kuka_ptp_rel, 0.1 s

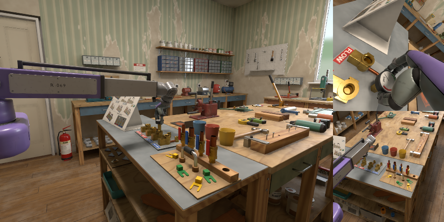R joints 5 87 232 37 -82 -85, 772 51 74, 0 0 -100, 25 97 0, 42, tips 15 18 122, 24 76 123, 6 76 122, -8 31 75, -17 31 67. Torso joints 677. Base. Camera 167 -767 323, 62 77 -18, 78 -63 0

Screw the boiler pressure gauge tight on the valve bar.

PTP_REL {A1 -0.16, A2 0.01, A3 -2.9, A4 -0.53, A5 1.18, A6 1.18}
GRIP(27.2)
SET_thumb({thumb_x 0.9, thumb_y 3.8, thumb_z -2.4})
SET_index({index_x -0.9, index_y -3.6, index_z -1.3})
SET_middle({middle_x -0.3, middle_y -2.9, middle_z -0.6})
SET_ring({ring_x 0.1, ring_y -0.5, ring_z -1.4})
SET_little({little_x 0.4, little_y 0.5, little_z -1.7})
